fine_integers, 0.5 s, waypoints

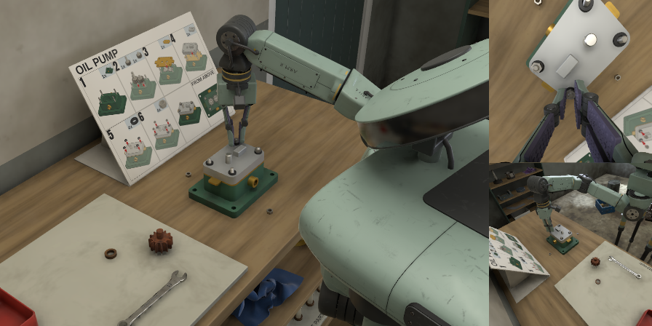R 726 -171 110, 0 0 -100, 60 80 0, 11. Base. Camera -154 598 848, 61 -55 -57, -67 -75 1
72555,-17127,10972,9855,29818,36,1142,0,0,0

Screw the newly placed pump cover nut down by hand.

72544,-17157,10988,14251,27983,32,2,-8,1,0
